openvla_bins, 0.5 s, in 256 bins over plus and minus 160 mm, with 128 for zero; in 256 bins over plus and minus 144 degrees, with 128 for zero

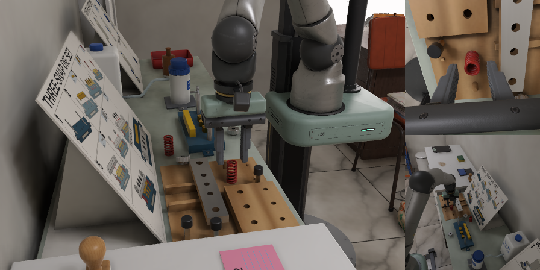R 57 41 806, 1 90 43, -98 9 -15, 36. Camera 421, -1 -90 -43

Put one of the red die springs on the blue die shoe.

128 139 133 128 128 128 84
